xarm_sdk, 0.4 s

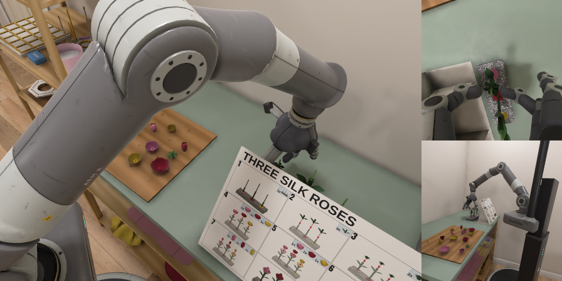R 660 84 137, -5 7 -100, 98 17 -4, 33, tips 0 -30 158, 30 102 173, 0 26 160, -30 109 169. Camera 268 -271 764, 31 60 -74, 91 -42 3
arm.set_servo_cartesian([659.8, 83.7, 137.2, -177.8, -4.3, 99.7])
arm.set_gripper_position(183)
arm.move_thumb(0.0, -30.1, 157.6)
arm.move_index(30.3, 101.8, 173.2)
arm.move_middle(0.0, 26.0, 160.2)
arm.move_ring(-30.3, 109.5, 169.1)

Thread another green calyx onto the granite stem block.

arm.set_servo_cartesian([643.6, 111.2, 183.3, -177.5, -3.2, 92.4])
arm.set_gripper_position(222)
arm.move_thumb(0.0, -32.7, 157.7)
arm.move_index(30.3, 123.2, 158.4)
arm.move_middle(0.0, 30.2, 160.1)
arm.move_ring(-30.3, 123.4, 158.0)
